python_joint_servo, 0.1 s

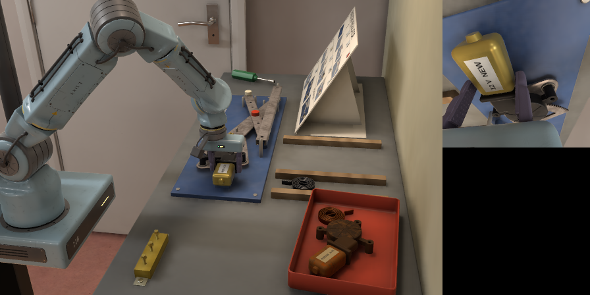R joints 4 39 40 114 -50 48 -43, 479 198 41, 0 0 -100, -100 0 0, 59. Torso joints 572. Base. Camera 768 -1007 727, -19 87 -46, 98 20 -4
arm.servo_j([0.066, 0.678, 0.695, 1.984, -0.878, 0.832, -0.744])
arm.gripper.move(0.059)
torso.move(0.572)
base.move(0.000, 0.000, 0.000)

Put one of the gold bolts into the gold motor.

arm.servo_j([0.131, 0.616, 0.735, 2.003, -0.835, 0.873, -0.779])
arm.gripper.move(0.019)
